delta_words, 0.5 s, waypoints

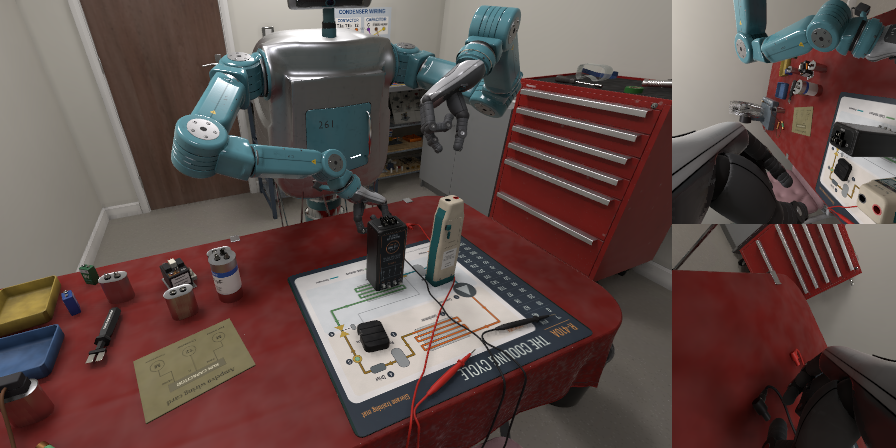R 89 474 757, 16 94 -30, 89 0 46, 9, tips 17 30 107, 18 64 108, 6 43 74. L 191 189 590, 9 85 -52, 99 0 16, 10, tips 15 -29 125, 15 -64 125, 6 -43 74. Base. Camera 494, -1 51 86, 100 3 0

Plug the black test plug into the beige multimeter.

R right 2 down 23 tipaway 0 close 1t500499500i500501500m500500500 L down 1 away 1 open 1t499500499i501500500m500501500 B500500500
